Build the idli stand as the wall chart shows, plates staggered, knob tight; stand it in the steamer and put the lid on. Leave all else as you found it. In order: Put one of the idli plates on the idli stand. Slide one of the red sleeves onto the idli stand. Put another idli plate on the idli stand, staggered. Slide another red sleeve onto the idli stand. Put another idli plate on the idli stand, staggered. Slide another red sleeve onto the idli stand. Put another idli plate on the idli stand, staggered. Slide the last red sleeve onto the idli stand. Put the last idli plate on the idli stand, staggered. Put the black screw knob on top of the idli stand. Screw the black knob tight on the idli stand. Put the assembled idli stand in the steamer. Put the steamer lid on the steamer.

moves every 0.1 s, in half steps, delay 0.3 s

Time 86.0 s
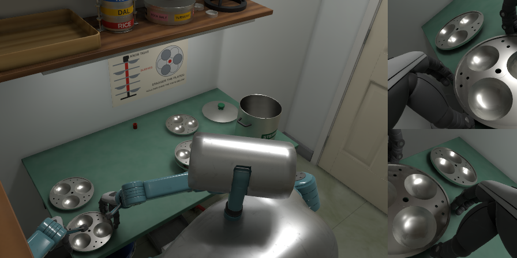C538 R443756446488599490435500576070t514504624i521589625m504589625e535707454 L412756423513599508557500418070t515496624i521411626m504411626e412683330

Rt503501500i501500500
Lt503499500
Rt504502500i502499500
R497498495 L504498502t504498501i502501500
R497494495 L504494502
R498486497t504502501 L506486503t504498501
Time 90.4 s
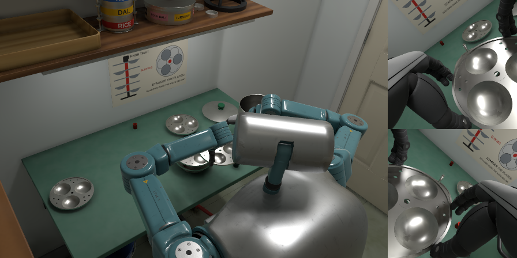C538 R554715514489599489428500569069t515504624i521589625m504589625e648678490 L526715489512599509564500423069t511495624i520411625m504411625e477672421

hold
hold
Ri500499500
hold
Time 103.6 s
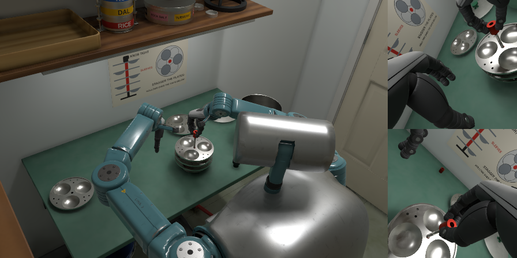C538 R516718524497600501439497579012t516534624i521560625m504562625e604687500 L481713503500600500497500400070t515496624i521411626m504411625e460671409

R500512500t500505499i500498500
R500526500t500506499i500497499
R500544500t500505499i500498499e508514498
R500556500t500503499e510518497
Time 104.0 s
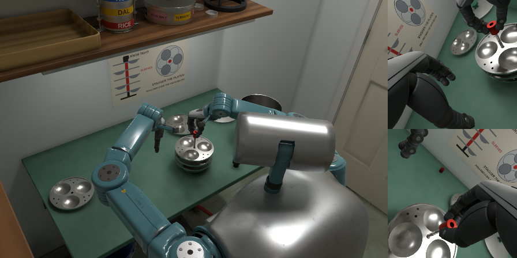C538 R516719524497600501439497579012t515533624i521560625m504562625e604688500 L481713503500600500497500400070t515496624i521411626m504411625e460671409

R500552500t500502499i500499500
R500540500
R502526499
R500512500
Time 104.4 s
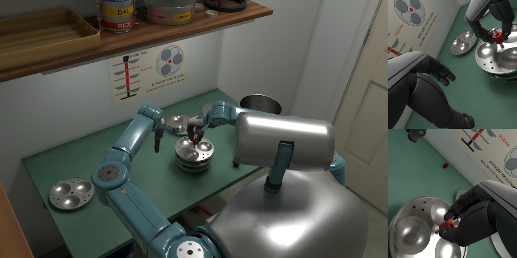C538 R516729524497600501439497579013t515533624i521560625m504562625e605691499 L481713503500600500497500400070t515496624i521411626m504411625e460671409

Rt500501500i500499500m500499500
R500502500t500499500i500501500m500501500
Ri500502500m500502500
Rt500498500i500503500m500502500
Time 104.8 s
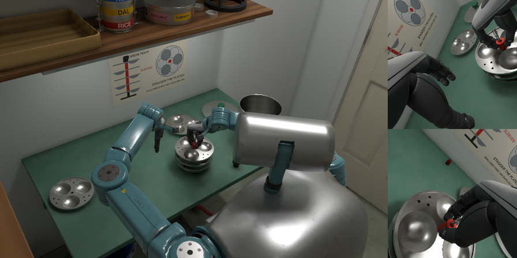C538 R516733524497600501439497579013t515533624i521560625m504562625e606693499 L481713503500600500497500400070t515496624i521411626m504411625e460671409

Rt500497500i500503500m500503500
Rt500495500i500505500m500504500
hold
Rt500497500i500504500
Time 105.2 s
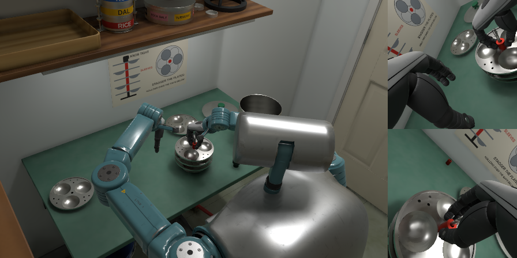C538 R516733524497600501439497579017t515531624i521563625m504564625e606693499 L481713503500600500497500400070t515496624i521411626m504411625e460671409

Rt500498500m500501500
Rt500497500i500503500m500502500
R507496505t500492500i500507500m500508500
R516490512t500487500i500513500m500513500
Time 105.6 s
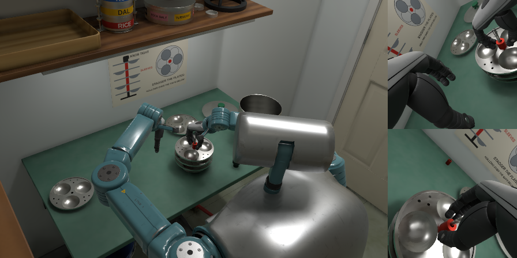C538 R516733524497600501439497579025t515527624i521567625m504567625e606693499 L481713503500600500497500400070t515496624i521411626m504411625e460671409

R525484520t500483500i500516500m500517500
R529482522t500484500i500515500m500515500
R525484520i500510500
R520488514
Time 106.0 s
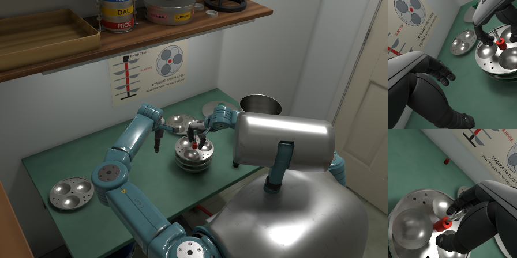C538 R519731526497600501439497579049t515515624i521579625m504580625e609692499 L481713503500600500497500400070t515496624i521411626m504411625e460671409

R511494507
hold
hold
hold
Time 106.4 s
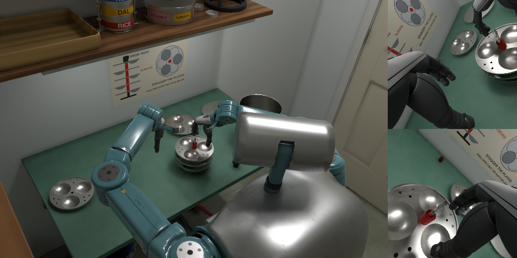C538 R524728529497600501439497579069t515505624i521589625m504589625e612690499 L481713503500600500497500400070t515496624i521411626m504411625e460671409

R486500487500502500500 L488506491
R470500471499506503500 L471514482499498498500
R450500450498510504500 L449526467500496496500
R435500436498514504500e435508496 L434534457501494495500
R425500426498514504500e422508492 L423538450501492495500
